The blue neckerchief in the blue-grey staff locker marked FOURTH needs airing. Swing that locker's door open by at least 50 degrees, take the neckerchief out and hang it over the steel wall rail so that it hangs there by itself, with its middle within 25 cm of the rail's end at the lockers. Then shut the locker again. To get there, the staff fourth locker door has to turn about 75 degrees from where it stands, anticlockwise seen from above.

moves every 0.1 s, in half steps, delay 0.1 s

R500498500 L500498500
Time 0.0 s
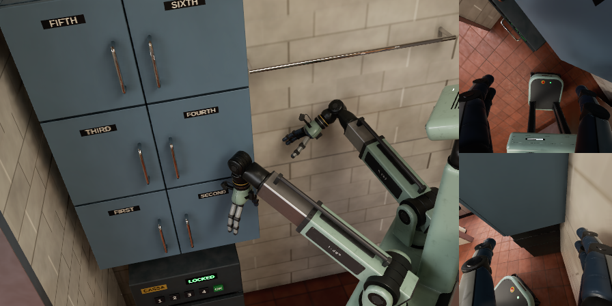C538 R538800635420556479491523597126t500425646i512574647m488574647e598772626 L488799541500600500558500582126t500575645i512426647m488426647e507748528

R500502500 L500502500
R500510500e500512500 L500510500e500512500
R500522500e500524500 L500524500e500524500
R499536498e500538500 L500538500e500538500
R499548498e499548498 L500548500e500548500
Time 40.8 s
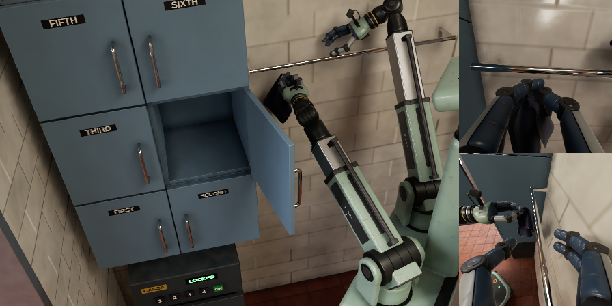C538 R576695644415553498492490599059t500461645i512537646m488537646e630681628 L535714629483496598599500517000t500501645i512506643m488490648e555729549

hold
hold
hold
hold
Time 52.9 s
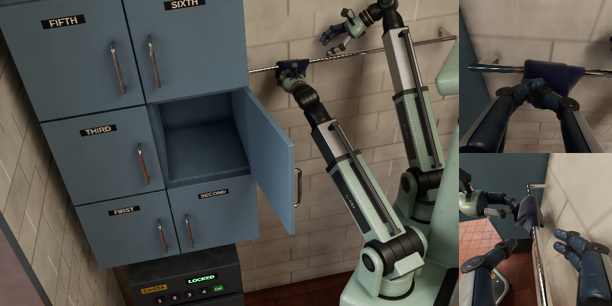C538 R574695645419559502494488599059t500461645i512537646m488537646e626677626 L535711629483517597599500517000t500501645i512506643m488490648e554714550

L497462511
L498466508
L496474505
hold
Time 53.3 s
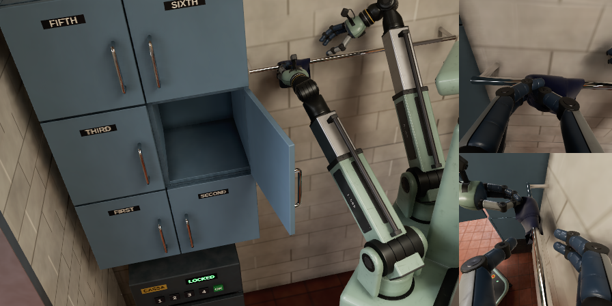C538 R574695645419559502494488599059t500461645i512537646m488537646e626677626 L535705631484517597599500517000t500501645i512506643m488490648e554708552

L498500497
L500514493
L501528490
L501536490
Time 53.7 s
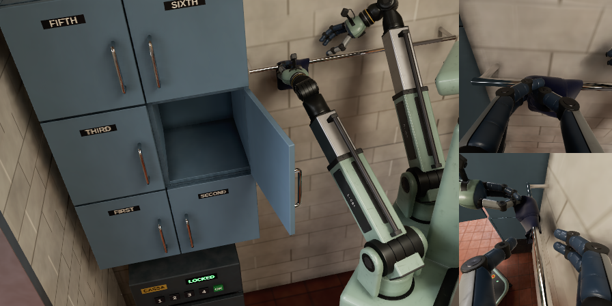C538 R574695645419559502494488599059t500461645i512537646m488537646e626677626 L535705630483517597599500517000t500501645i512506643m488490648e554707552

L500538493
L500534496
L498528497
L499522498
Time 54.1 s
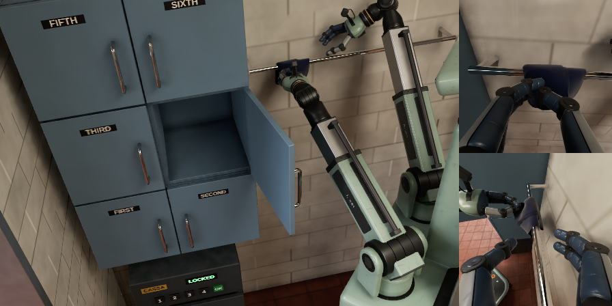C538 R574695645419559502494488599059t500461645i512537646m488537646e626677626 L535711629483517597599500517000t500501645i512506643m488490648e554713550

hold
L499504498
hold
hold
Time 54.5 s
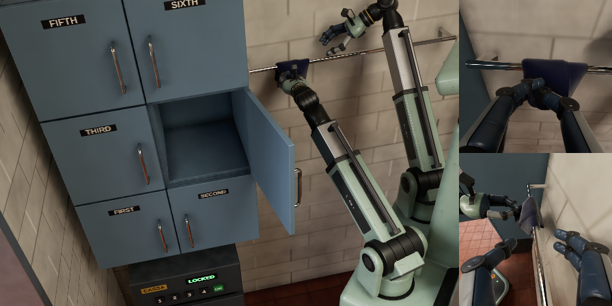C538 R574695645419559502494488599059t500461645i512537646m488537646e626677626 L535714629483517597599500517000t500501645i512506643m488490648e554715550

hold
hold
hold
hold
hold
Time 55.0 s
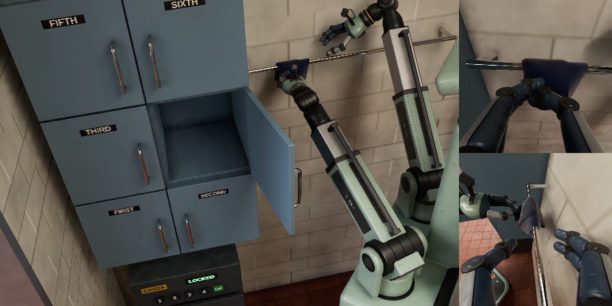C538 R574695645419559502494488599059t500461645i512537646m488537646e626677626 L535714629483517597599500517000t500501645i512506643m488490648e554715550

hold
hold
R475502497501500497500t500502500i500498500m500498500 L498502501
R447504495502498496500t500505500i500495500m500495500 L498504501
R418508492501496494500 L498510501
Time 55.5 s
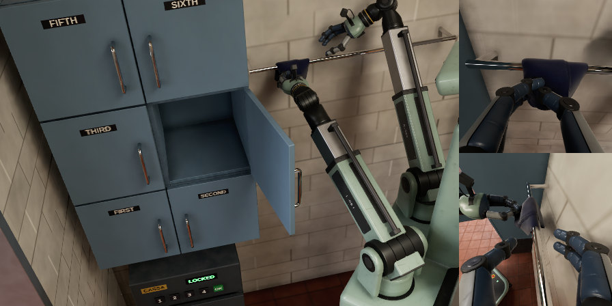C538 R572695645419559502493488599058t500462645i512537646m488537646e625677626 L535714629483517597599500517000t500501645i512506643m488490648e554715550

R403512492501496494500t500505500i500495500m500495500 L497512502
R400516491502496496500i500498500m500498500 L498514504
R405520491504496495500t500512498i500491499m500491499 L498512504
R415524489t500504500i500497500m500497500 L499510503
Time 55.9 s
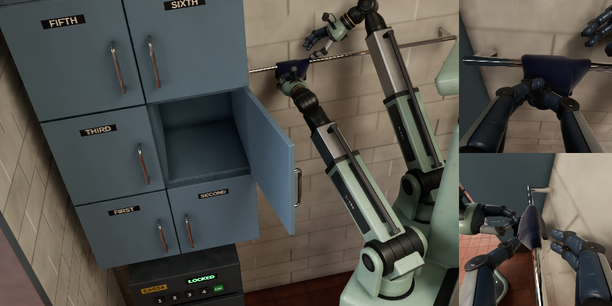C538 R556698644421562500491487599048t500467645i512532646m488532646e612677626 L535716630483517597599500517000t500501645i512506643m488490648e554717551

R427528489t500511498i500491499m500491499 L498506501
R444534490502500499500t500495501i500503501m500503501
R462534493 L500500500
R479530497
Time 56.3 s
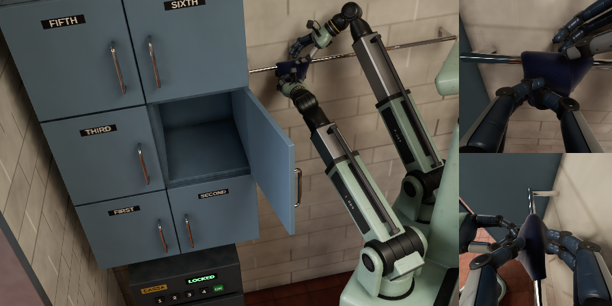C538 R544703643422563500489486598036t500473644i512527646m488527646e600680625 L535717631483517597599500517000t500501645i512506643m488490648e554718551

R489522497
R494512499
hold
R499500498
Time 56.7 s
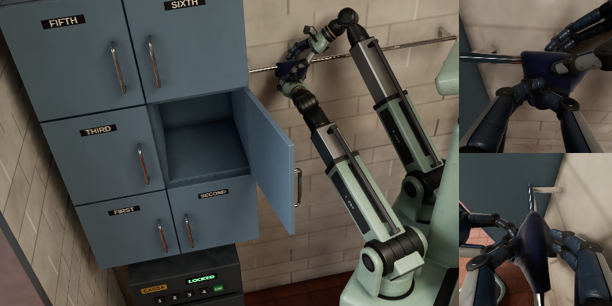C538 R542707642422563501489486598045t500468645i512530647m488530647e598684625 L535717631483517597599500517000t500501645i512506643m488490648e554718551

hold
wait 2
Rt500511500i500488500m500488500 L499496498t500478486i500508495m500522489
R498498501t500512500 L497492499t500482489i500505497m500519491
Rt500512500i500488500m500488500 L497488499t500484491i500503498m500517493
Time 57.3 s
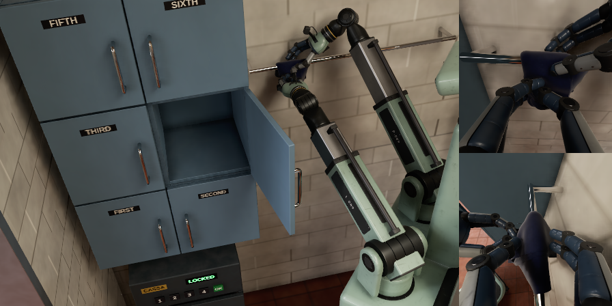C538 R542707642422563501489486598042t500470645i512529647m488529647e598685624 L535717631483517597599500517000t500501645i512506643m488490648e554718551

Rt500503499i500497499m500497499 L498488501t500486492i500502498m500516493
Rt500506498i500495498m500494498 Lt500488493i500502499m500515494
Rt500509497i500493498m500492498 Lt500489494i500501499m500514494
Rm500492498 Li500501500m500513495
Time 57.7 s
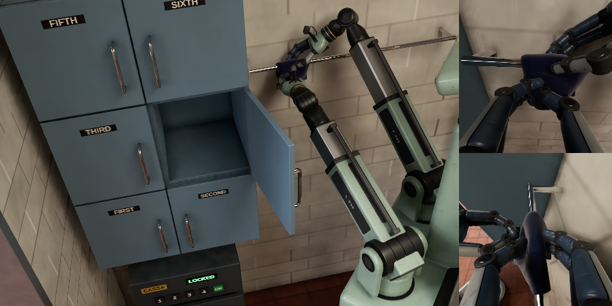C538 R542707643422563501489486598023t500479645i512519646m488520646e598685625 L535716631483517597599500517000t500501645i512504643m488490648e554717551

Lt500490495
L499498498
Li500501500m500512495
Lt500491495i500500499
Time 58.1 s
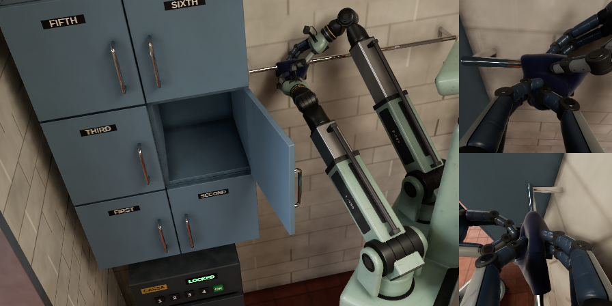C538 R542707643422563501489486598020t500481645i512516646m488519647e598685625 L535716631483517597599500517000t500502645i512504644m488489648e554717551

Li500499500
hold
Lt500500498i500492502m500505497
Lt500516501i500479504m500492499
Lt500522501i500473504m500484499
Lt500523501i500474504m500482499
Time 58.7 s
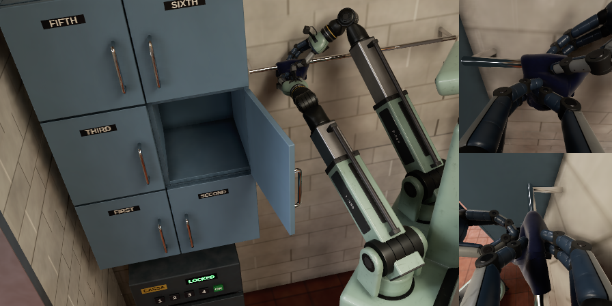C538 R542707643422563501489486598020t500481645i512516646m488519647e598685625 L535716631483517597599500517000t500503644i512503642m488488647e554717551

Lt500520500i500478502
Lt500510500m500494500
hold
hold
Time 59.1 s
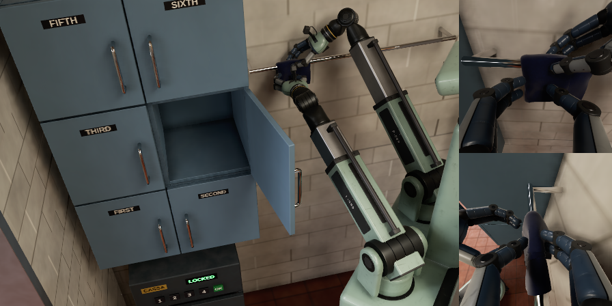C538 R542707643422563501489486598020t500481645i512516646m488519647e598685625 L535716631483517597599500517037t500528645i512475646m488472646e554717551

hold
hold
hold
hold
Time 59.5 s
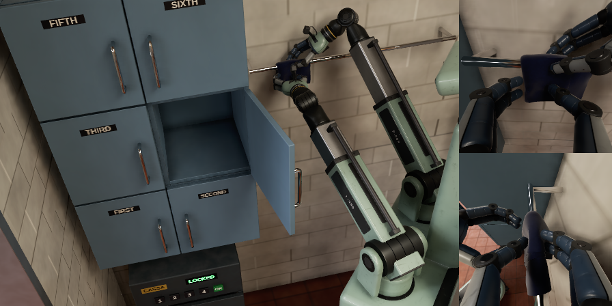C538 R542707643422563501489486598020t500481645i512516646m488519647e598685625 L535716631483517597599500517040t500529646i512472646m488471647e554717551

L501500490
L503500482500498500500
L506500468500496500500
L507502458500494500500
